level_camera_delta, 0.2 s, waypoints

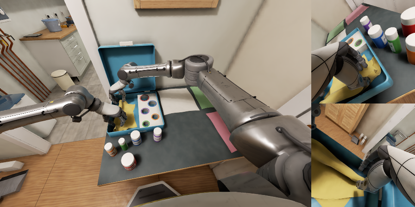R -239 486 493, 0 100 0, -99 0 -17, 26, tips 15 30 134, 25 72 136, 6 72 136, -12 72 132. L -208 487 314, 0 100 0, -99 0 -16, 26, tips 15 -30 134, 25 -71 135, 7 -71 135, -12 -72 132. Base. Head -12 46. Camera 542, 0 72 69, 100 0 0

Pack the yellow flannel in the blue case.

R499487499500500501501t500500500i500500500m501500500r500500500 L500487501500499500501t500501500i500500500m500500500r500500500 B500500500
